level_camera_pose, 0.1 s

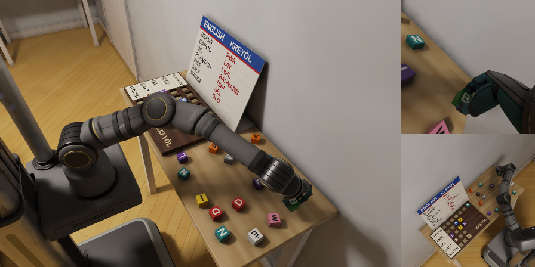R 260 690 443, 0 100 0, 92 0 40, 26, tips 13 20 104, 18 58 106, 4 59 105. Base. Camera 755, 0 69 72, 100 0 0
R565672361500600500592500540026t500500500i500500500m500500500 B500500500

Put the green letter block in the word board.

R564670364507600498591494541011t501512497i500492498m500496499
